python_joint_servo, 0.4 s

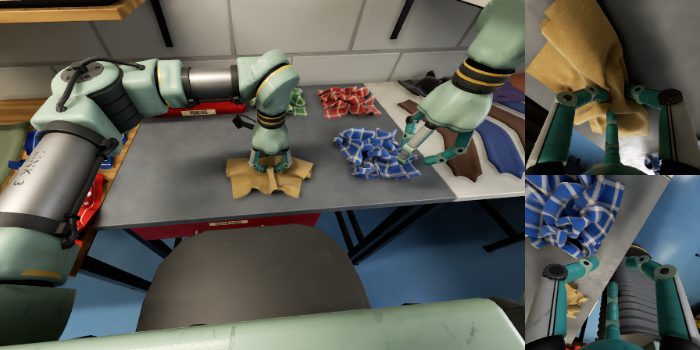R joints 122 69 -100 120 -115 127 11, 369 -355 908, 0 0 -100, -100 7 0, 44, tips 0 -30 146, 26 15 147, -26 15 147. L joints 96 6 -91 94 -120 108 50, 450 -56 802, 1 0 -100, 100 -6 1, 21, tips 0 27 144, 12 -8 141, -12 -8 141. Torso joints 179. Base. Head -5 51. Camera 100 -8 1208, 62 -5 -78, -8 -100 0
right.servo_j([2.131, 1.211, -1.751, 2.100, -2.011, 2.209, 0.191])
right.gripper.move(0.044)
right.move_thumb(0.000, -0.030, 0.146)
right.move_index(0.026, 0.015, 0.147)
right.move_middle(-0.026, 0.015, 0.147)
left.servo_j([1.669, 0.101, -1.582, 1.637, -2.090, 1.894, 0.867])
left.gripper.move(0.021)
left.move_thumb(0.000, 0.027, 0.144)
left.move_index(0.012, -0.008, 0.141)
left.move_middle(-0.012, -0.008, 0.141)
torso.move(0.179)
base.move(0.000, 0.000, 0.000)
head.move(-0.082, 0.897)

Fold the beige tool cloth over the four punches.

right.servo_j([2.132, 1.211, -1.751, 2.099, -2.011, 2.210, 0.190])
right.move_thumb(0.000, -0.031, 0.146)
right.move_middle(-0.027, 0.015, 0.147)
left.servo_j([1.660, 0.099, -1.586, 1.636, -2.087, 1.892, 0.866])
left.gripper.move(0.026)
left.move_thumb(0.000, 0.024, 0.145)
left.move_index(0.016, -0.009, 0.144)
left.move_middle(-0.017, -0.010, 0.144)
